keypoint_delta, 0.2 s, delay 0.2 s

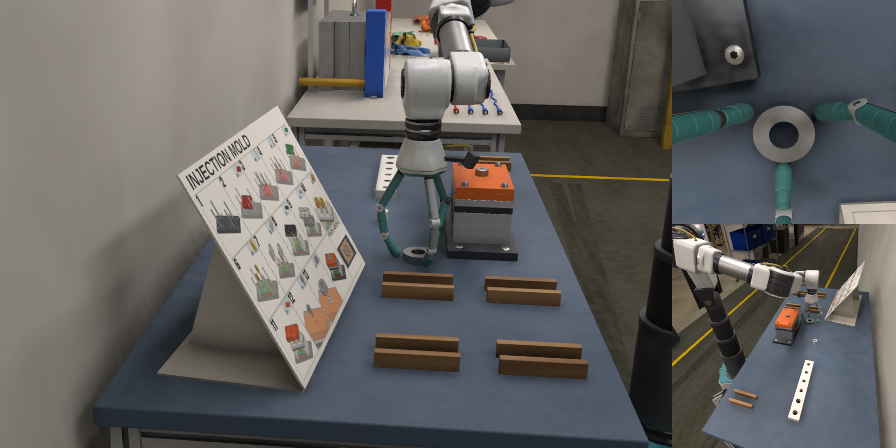R 147 519 1344, 1 100 0, -70 0 -71, 60, tips 0 -36 199, 32 18 199, -32 18 199. Base. Camera 532, 0 33 94, 100 -1 0

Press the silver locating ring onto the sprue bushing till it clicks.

R500501500494500493507500506t500505500i496498500m504498500 B500500500
